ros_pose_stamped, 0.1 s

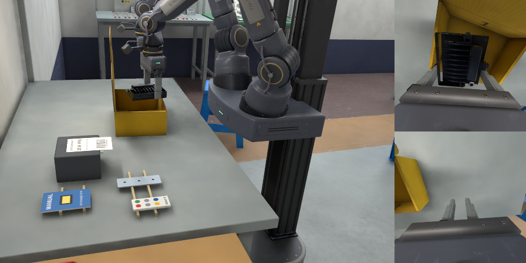R 403 -283 138, 0 0 -100, -8 -100 0, 24. L 417 14 130, -1 1 -100, 15 -99 -1, 100. Base. Camera 622 1189 523, -28 -87 -41, -96 28 6
right_pose: {position: {x: 0.4033, y: -0.2827, z: 0.1384}, orientation: {x: -0.999, y: 0.038, z: 0.002, w: 0.001}}
right_gripper: {position: 0.0242}
left_pose: {position: {x: 0.4173, y: 0.0144, z: 0.1302}, orientation: {x: -0.997, y: -0.076, z: 0.004, w: 0.005}}
left_gripper: {position: 0.1004}
base: {forward: 0.0000, left: 0.0000, turn_left: 0.000}

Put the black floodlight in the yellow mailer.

right_pose: {position: {x: 0.4033, y: -0.2829, z: 0.1382}, orientation: {x: -0.999, y: 0.038, z: 0.002, w: 0.001}}
left_pose: {position: {x: 0.4287, y: -0.0302, z: 0.1275}, orientation: {x: -1.000, y: -0.001, z: -0.001, w: 0.006}}
left_gripper: {position: 0.0904}
base: {forward: 0.0000, left: -0.0001, turn_left: 0.000}
